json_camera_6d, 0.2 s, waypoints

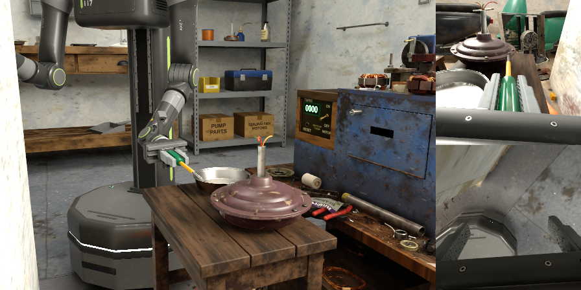R -679 -85 1135, 0 98 21, -93 -8 36, 110. L -99 41 990, 47 26 -84, -88 13 -45, 23. Camera 778, 0 -98 -21
{"right": {"position": [-0.679, -0.085, 1.135], "rotation": [-0.373, 0.194, -0.907, -0.928, -0.081, 0.364], "gripper": 0.110}, "left": {"position": [-0.099, 0.041, 0.990], "rotation": [0.012, -0.956, -0.294, -0.883, 0.127, -0.451], "gripper": 0.023}}

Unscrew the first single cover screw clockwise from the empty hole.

{"right": {"position": [-0.678, -0.085, 1.135], "rotation": [-0.373, 0.193, -0.908, -0.928, -0.081, 0.364], "gripper": 0.110}, "left": {"position": [-0.069, -0.028, 0.933], "rotation": [0.092, -0.834, -0.543, -0.847, 0.221, -0.483], "gripper": 0.000}}
